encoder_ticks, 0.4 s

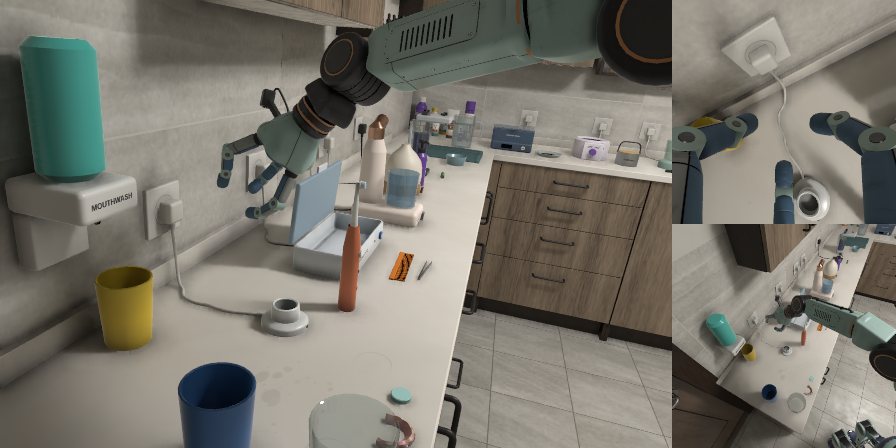R joints -21 45 53 21 38 109, 709 342 1025, 46 46 -76, -7 -84 -54, 53, tips 0 -35 147, 30 17 147, -30 17 147. Torso joints 246. Camera 3 549 1240, 84 -44 -33, -44 -90 7
1811,2562,2651,2287,2479,3292,53,0,-35,147,30,17,147,-30,17,147,246

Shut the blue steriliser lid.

1848,2558,2612,2126,2455,3161,53,0,-35,147,30,17,146,-30,17,147,246
